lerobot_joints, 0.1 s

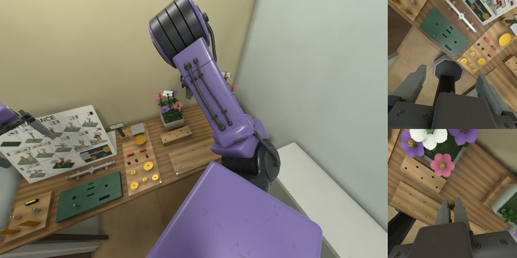R joints 136 4 -48 95 58 -64 -60, 452 -533 256, 8 2 -100, 22 -98 0, 11. L joints 141 -7 29 62 16 -96 58, 565 38 405, 0 0 -100, 0 -100 0, 94. Torso joints 829. Base. Head -55 52. Camera 93 -61 729, 35 -50 -79, -82 -57 0
{"right_j1.pos": 136.4, "right_j2.pos": 3.9, "right_j3.pos": -47.7, "right_j4.pos": 94.8, "right_j5.pos": 58.1, "right_j6.pos": -64.1, "right_j7.pos": -60.0, "right_grip.pos": 12, "left_j1.pos": 141.1, "left_j2.pos": -7.2, "left_j3.pos": 28.8, "left_j4.pos": 62.3, "left_j5.pos": 16.3, "left_j6.pos": -96.0, "left_j7.pos": 58.3, "left_grip.pos": 100, "t1.pos": 828.8, "forward.pos": 0.0, "left.pos": 0.0, "turn_left.pos": 0.0, "pan.pos": -54.9, "tilt.pos": 52.2}

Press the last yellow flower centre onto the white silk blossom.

{"right_j1.pos": 133.4, "right_j2.pos": 2.9, "right_j3.pos": -45.3, "right_j4.pos": 84.8, "right_j5.pos": 58.7, "right_j6.pos": -70.5, "right_j7.pos": -49.6, "right_grip.pos": 0, "left_j1.pos": 141.0, "left_j2.pos": -7.2, "left_j3.pos": 28.8, "left_j4.pos": 62.3, "left_j5.pos": 16.3, "left_j6.pos": -95.9, "left_j7.pos": 58.3, "left_grip.pos": 100, "t1.pos": 829.3, "forward.pos": 0.0, "left.pos": 0.1, "turn_left.pos": 0.0, "pan.pos": -54.8, "tilt.pos": 52.2}
